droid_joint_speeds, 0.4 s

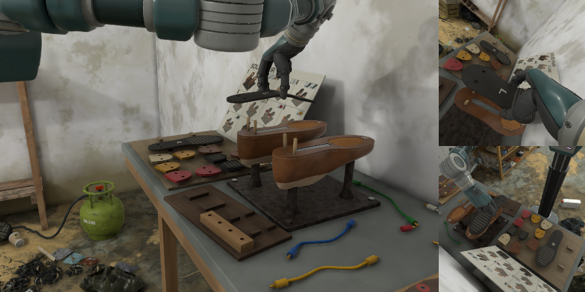R joints 83 40 -79 71 115 -74 -60, 612 -122 1061, 0 1 -100, 5 100 1, 64, tips 15 7 124, 24 84 125, 6 88 126, -10 42 58, -22 41 53. Torso joints 765. Base. Camera 51 -860 1226, 46 83 -32, 87 -49 0

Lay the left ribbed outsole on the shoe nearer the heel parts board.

[-0.09, 0.04, -0.01, -0.16, 0.04, -0.01, -0.25, 0.49, 0.000, 0.000, 0.000, 0.000, 0.000, 0.000, 0.000, 0.000, 0.000, 0.000, 0.000, 0.000, 0.000, 0.000, 0.000, 0.001, 0.000, 0.000, 0.000]
